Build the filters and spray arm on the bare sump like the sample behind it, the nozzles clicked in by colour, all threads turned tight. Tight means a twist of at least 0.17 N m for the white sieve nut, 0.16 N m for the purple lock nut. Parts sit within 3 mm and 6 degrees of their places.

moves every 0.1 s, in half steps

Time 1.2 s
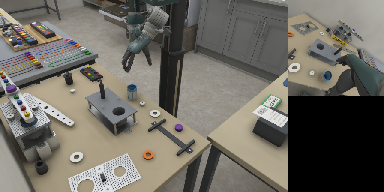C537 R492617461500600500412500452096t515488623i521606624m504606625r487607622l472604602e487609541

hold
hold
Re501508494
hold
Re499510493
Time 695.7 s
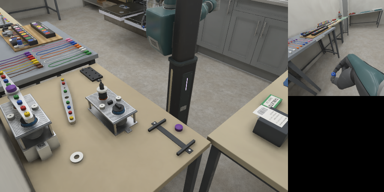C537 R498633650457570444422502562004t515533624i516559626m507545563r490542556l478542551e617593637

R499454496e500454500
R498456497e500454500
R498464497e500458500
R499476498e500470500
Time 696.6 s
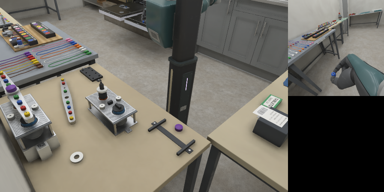C537 R498625650457570444422502563004t515533624i516559626m507545563r490542556l478542551e616581637

B500500503
B500500508
B500500515
B500500522
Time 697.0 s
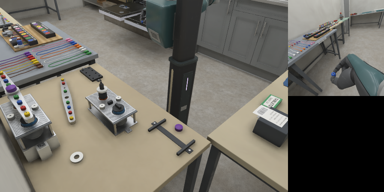C537 R495625649458570442420502560004t515533624i516559626m507545563r490542556l478542551e614581639

B500500530
B500500537
B500500544
B500500550
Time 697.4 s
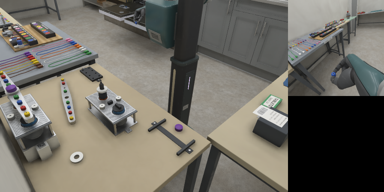C537 R482625643465570438414502551004t515533624i516559626m507545563r490542556l478542551e603581646

B500500555
B500500561
B500500566
B500500571
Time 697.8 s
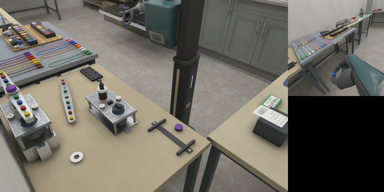C537 R464625631477570433406502535004t515533624i516559626m507545563r490542556l478542551e583581655

B500500575
B500500579
B500500582
R502498496 B500500584
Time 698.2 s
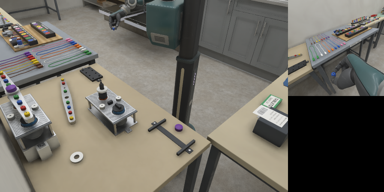C537 R443625611493570429401502512004t515533624i516559626m507545563r490542556l478542551e555581661

B500500586
B500500588
B500500588
B500500588
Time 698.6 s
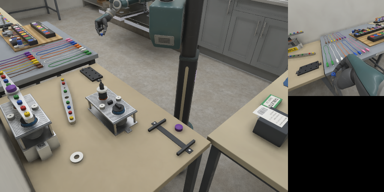C537 R427625584511570430401502487004t515533624i516559626m507545563r490542556l478542551e522581661

B500500588
B500500587
B500500585
B500500582
